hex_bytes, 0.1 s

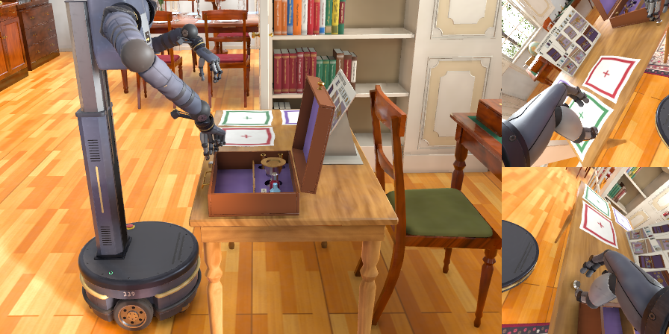R -159 690 1770, 0 100 0, 33 0 95, 34, tips 15 22 124, 24 71 126, 6 71 125, -10 40 66, -22 39 59. L -193 536 2300, 0 100 0, -87 0 50, 52, tips 15 -13 125, 23 -81 126, 6 -80 125, -10 -40 66, -22 -39 59. Base. Camera 742, -1 39 92, 100 2 0

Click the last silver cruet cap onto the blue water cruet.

80480080A800800800A5980080080080080080080080080080080080080080080080080080080080080074F800800800800800800800800800800800800800800800800800800
